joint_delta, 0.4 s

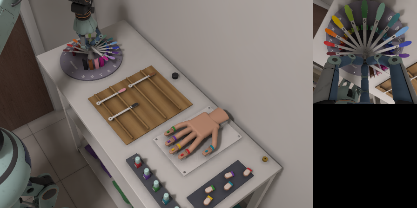R joints -31 43 84 -5 45 109, 481 303 874, 1 2 -100, 26 -97 -1, 10, tips 0 -13 133, 11 6 133, -11 6 133. Torso joints 281. Base. Camera 78 -766 1829, 37 52 -77, 82 -57 0

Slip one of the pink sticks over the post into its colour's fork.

R501510499499490500490t500503498i496497497m504498497 B500500500
